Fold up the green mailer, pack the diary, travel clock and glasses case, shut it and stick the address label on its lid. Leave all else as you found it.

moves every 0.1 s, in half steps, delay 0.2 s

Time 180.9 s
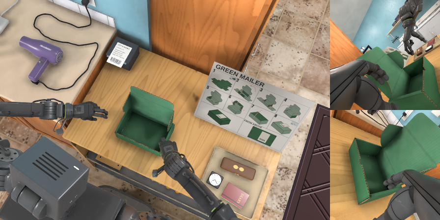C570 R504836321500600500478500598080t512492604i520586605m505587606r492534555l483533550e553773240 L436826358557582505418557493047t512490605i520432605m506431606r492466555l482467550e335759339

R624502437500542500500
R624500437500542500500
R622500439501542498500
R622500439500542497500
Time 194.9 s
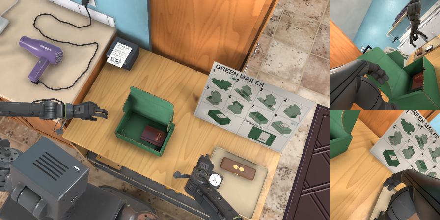C570 R539839307500600499547501588072t513497604i520582605m505582605r492534555l482533550e559755231 L436826358557582505418557493047t512490605i520432605m506431606r492466555l482467550e335759339

R567540467
R536520480
R511504493500502500500
hold
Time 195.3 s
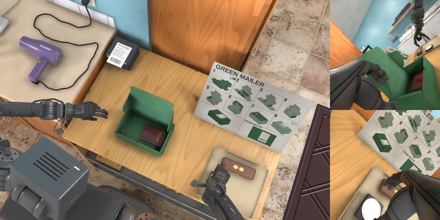C570 R554846300500600500550500586072t513497604i520582605m505582605r492534555l482533550e558752226 L436826358557582505418557493047t512490605i520432605m506431606r492466555l482467550e335759339

hold
hold
R498528499500502500500
R501556498e499532530
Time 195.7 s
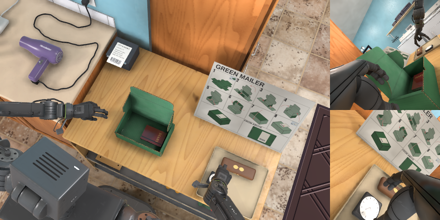C570 R555846300500600500551500586072t513497604i520582605m505582605r492534555l482533550e558752226 L436826358557582505418557493047t512490605i520432605m506431606r492466555l482467550e335759339

R500566497e498538534
R500556497
R498546499
R498538499
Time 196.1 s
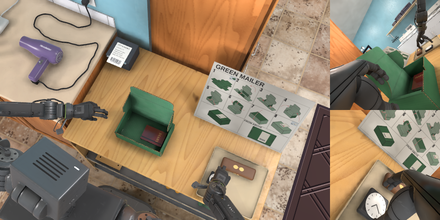C570 R555855300500600500552501585072t513497604i520582605m505582605r492534555l482533550e558756229 L436826358557582505418557493047t512490605i520432605m506431606r492466555l482467550e335759339

R498526499
R498512499
hold
R500500497500502500500
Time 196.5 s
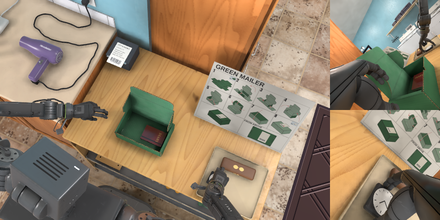C570 R555861300500600500552500586072t513497604i520582605m505582605r492534555l482533550e557760232 L436826358557582505418557493047t512490605i520432605m506431606r492466555l482467550e335759339

hold
Rm500500501
Rt500506500i500493500m500494500
Rt500511500i500488500m500488500
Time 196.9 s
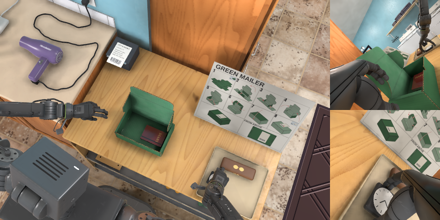C570 R555861300500600500552500585072t513497604i520582605m505582605r492534555l482533550e557761232 L436826358557582505418557493047t512490605i520432605m506431606r492466555l482467550e335759339

Rt500512500i500487500m500488500
Rt500512500i500488500m500488500
Rt500507500i500496500m500498500
Rt502524498i499490500m500491499r500500498l501500499
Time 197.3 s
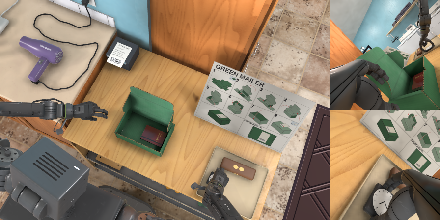C570 R555861300500600500553500585055t513505605i520572605m505573605r492534555l482533550e557761232 L436826358557582505418557493047t512490605i520432605m506431606r492466555l482467550e335759339

Rt503540491i498482498m500484497l501500498
Rt504543488i498479497m500481496r500500497
Ri498476496m499479495l500500498
Rr500500498l500500498
Rr500500498
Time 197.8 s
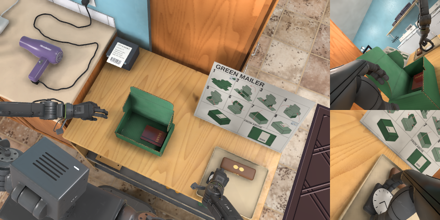C570 R555861300500600500553500585052t513508605i520572605m505572605r492534553l482533548e557761232 L436826358557582505418557493047t512490605i520432605m506431606r492466555l482467550e335759339

Rt503541487r500500498l501501498
hold
Rr500500498l500500498
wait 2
R498472499r500501499l500501499
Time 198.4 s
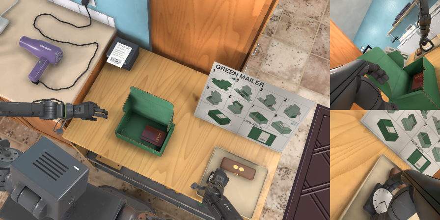C570 R555861300500600500552500585052t513508605i519572605m505572605r492533549l482534544e557761232 L436826358557582505418557493047t512490605i520432605m506431606r492466555l482467550e335759339

R498442499
R489412501
R475400506
R450402512500496500500r500501499l500501499
R425414520500492500500
